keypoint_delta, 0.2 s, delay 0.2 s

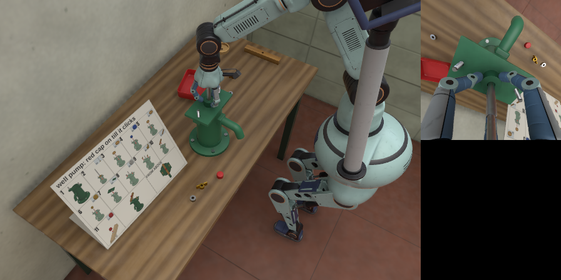R -6 937 875, 1 100 0, -53 1 -84, 36, tips 0 -25 147, 22 13 147, -24 14 146. Base. Camera 1897, 0 80 60, 100 0 0

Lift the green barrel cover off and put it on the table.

R500500500489501482511501518t500528486i466480477m533481479
